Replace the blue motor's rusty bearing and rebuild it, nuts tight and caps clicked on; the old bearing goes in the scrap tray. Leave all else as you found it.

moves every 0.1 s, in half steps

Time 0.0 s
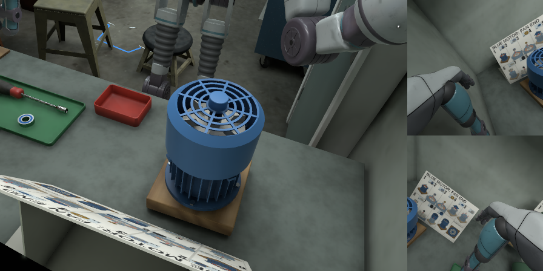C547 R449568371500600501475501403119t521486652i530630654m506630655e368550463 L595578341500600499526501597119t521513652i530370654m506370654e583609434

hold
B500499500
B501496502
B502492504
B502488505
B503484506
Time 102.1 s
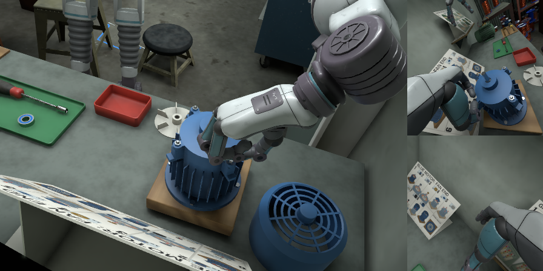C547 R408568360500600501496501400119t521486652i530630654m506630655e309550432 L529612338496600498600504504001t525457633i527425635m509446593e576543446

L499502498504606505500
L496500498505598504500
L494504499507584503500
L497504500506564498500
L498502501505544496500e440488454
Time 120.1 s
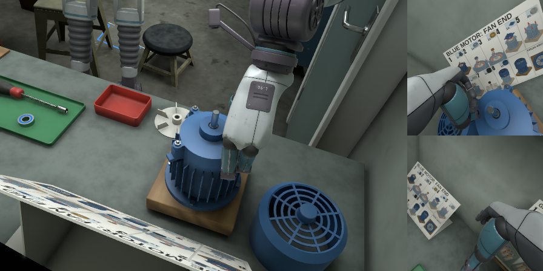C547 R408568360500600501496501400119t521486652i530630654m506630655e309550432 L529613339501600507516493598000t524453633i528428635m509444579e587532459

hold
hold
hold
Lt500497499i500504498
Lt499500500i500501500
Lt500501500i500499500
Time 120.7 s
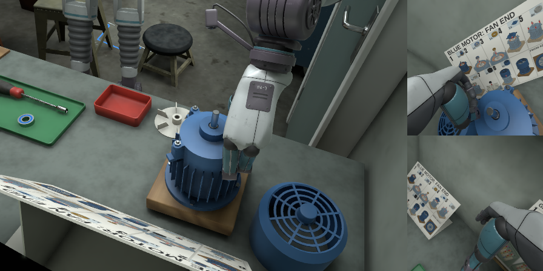C547 R408568360500600501496501400119t521486652i530630654m506630655e309550432 L529613339501600507515493599000t524453633i528428635m509444579e587532459

hold
Lt500502500i500498500
Lt500502500
Lt500502500i500498500
hold
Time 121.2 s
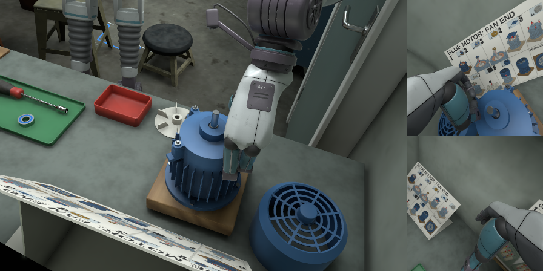C547 R408568360500600501496501400119t521486652i530630654m506630655e309550432 L529613339501600507515493599001t524456633i528426636m509444579e587532459

L500500500500504500500t500501500m500501503
L500498500498510501500t500501500i499500500m500501507
L500498500498524501500t500502501m500500507
L500496500497544500500m500500508
L500494497497556502500m499500507
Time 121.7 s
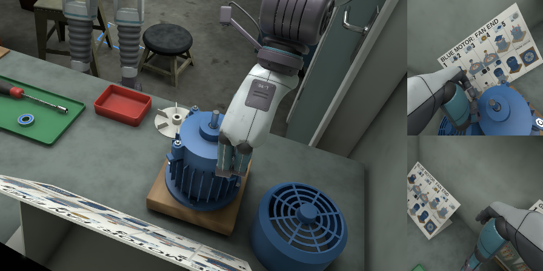C547 R408568360500600501496501400119t521486652i530630654m506630655e309550432 L529612339503600505539494592002t524458633i527425635m509445588e587532460

L500494497495562504500m499501506
L502498499496562505500
L500500500498562504500
L499500498498562504500
L499502498497566507500
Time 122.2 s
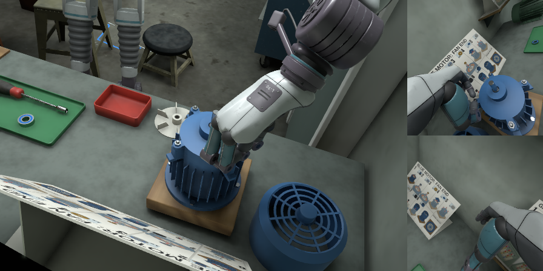C547 R408568360500600501496501400119t521486652i530630654m506630655e309550432 L529611339502600500583499555002t524458634i527425635m508446593e585537456

L499502498499576508500
L499502498500582507500
L499502498502592506500e425518413
L499504498503604508500
L498502497505604506500
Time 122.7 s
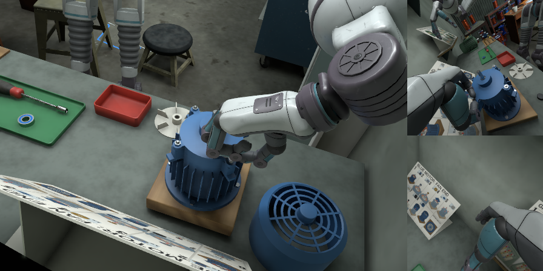C547 R408568360500600500496500400119t521486652i530630654m506630655e309550432 L529612338493600500596507473002t524458634i527425635m508446593e568543438

L494504499505592504500e386498400
L494502499504574499500
L498502501505554496500
L500506503505534496500
hold
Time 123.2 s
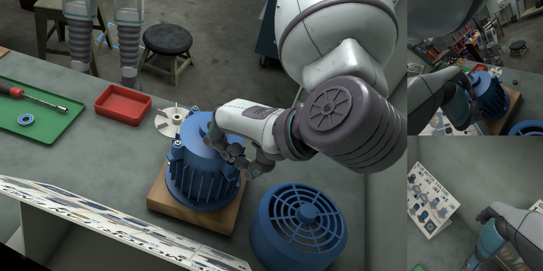C547 R408568360500600501496501400119t521486652i530630654m506630655e309550432 L528613338493600505570509429002t524458634i527425635m508446593e547543421

L500500500502504496500
L501500502
hold
Lt500496500i500504500
Lt500495500i500505500
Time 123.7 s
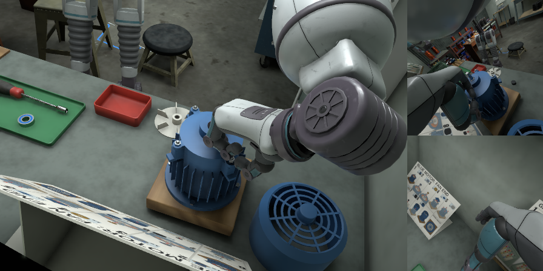C547 R408568360500600501496501400119t521486652i530630654m506630655e309550432 L528613338494600506570508429000t524456634i527427636m508446593e546543420

Lt500495500i500505500
Lt500496500i500501500
Lt500500499i500502499
L502502499t501498498i501504498m500500498
Lt501497497i501505497m501500496
Lt501496498i501506497
L502502499500496500500t501495498i501507497m500500496
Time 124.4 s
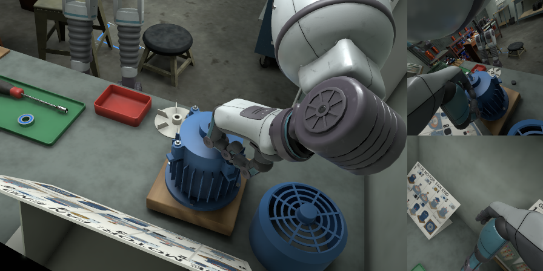C547 R408568360500600501496501400119t521486652i530630654m506630655e309550432 L528613338494600506570508429000t524454633i527429636m509446589e545543420

L502500499500490500500m500500496
L502502499499466498500t501494497m500500496
L502502499498430497500i501508496m500500496e589504562
L506502501496404495500t501493497m500500496
L506502501496392495500i502509495m500500496e624498610
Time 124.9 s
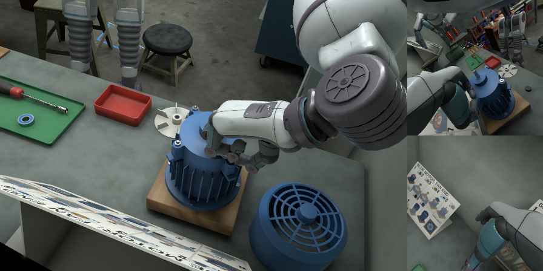C547 R408568360500600501496501400119t521486652i530630654m506630655e309550432 L528613338496600503594504467000t524454633i527429636m509446583e562544432

L506500501496392495500
L504500502498402497500t500492496m500499498
L504500502498412497500e567470580
L503500500500420497500
L501500502500430497500e536468546
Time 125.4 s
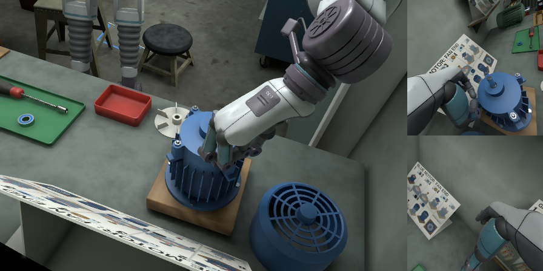C547 R408568360500600500496500400119t521486652i530630654m506630655e309550432 L529613338502600502585498552000t524453633i527429636m509445580e582538453

L501502502500438497500
L503500500500440497500i501510495m500500499
L504500502502438499500
L502500503502440499500
L501502502502442499500e505500511
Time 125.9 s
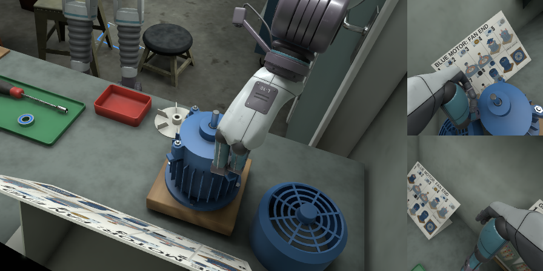C547 R408568360500600501496501400119t521486652i530630654m506630655e309550432 L529613339502600505543494590000t524453633i527429636m509445579e587532459

L501500502502450499500e502514506
L502500503502460499500
L501500502500478497500
L501500502499492498500
Lt501494497i502508496
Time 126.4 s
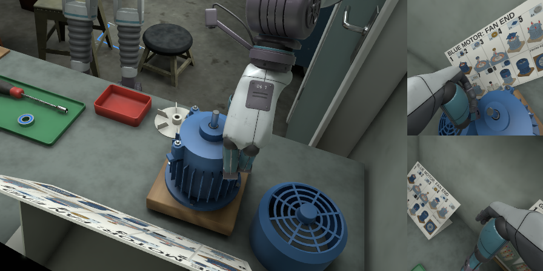C547 R408568360500600501496501400119t521486652i530630654m506630655e309550432 L529613339501600506515493599000t524453633i527429636m509445579e587534460

Lt501495497
Lt500496498i501506497
Lt500499499i500502499
Lt499500500i499500500
L501502502t500501500i500499500
Lt500502500i500498500
Li500498500
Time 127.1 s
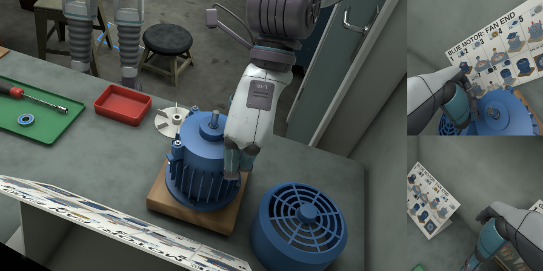C547 R408568360500600501496501400119t521486652i530630654m506630655e309550432 L529613339501600506515494599000t524454633i527428636m509445579e587534460

Lt500503500i499497500
Li499497500
Lt500502500m500500501
Li500500499m500501506
L500500500500502500500m500500507
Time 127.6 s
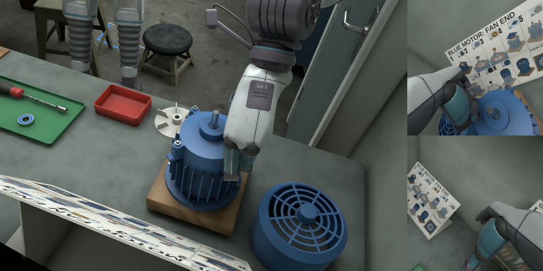C547 R408568360500600501496501400119t521486652i530630654m506630655e309550432 L529613339501600506515494599002t524457633i526424636m509445581e587534460

L500500500500508500500m500500507
L500498500500516500500i500501500m500500507
L500496500498534501500m500501506e500492497
L502494499497552502500m500500505
L502494499497560502500
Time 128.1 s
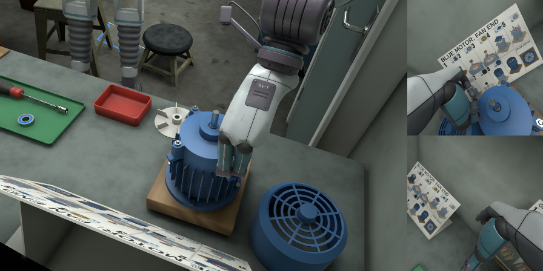C547 R408568360500600501496501400119t521486652i530630654m506630655e309550432 L529612339503600505539495592002t524458633i527425635m509446592e587533460

L502496499498562504500
L500500497496562505500e487510482
L500502497496562505500
L499500498497562507500
L500502500499570506500e467522455
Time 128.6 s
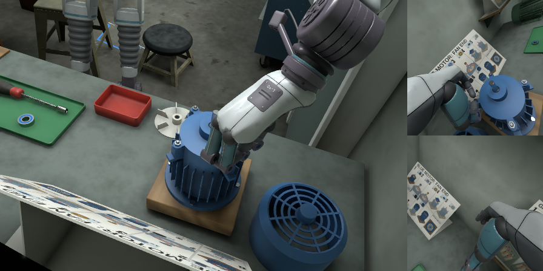C547 R408568360500600501496501400119t521486652i530630654m506630655e309550432 L529611339501600500583499555002t524458633i527425635m509445593e584537456

L500502497499578506500
L498500497500586507500
L497504500503598508500e414518404
L499502498505606506500
L498502497504600505500
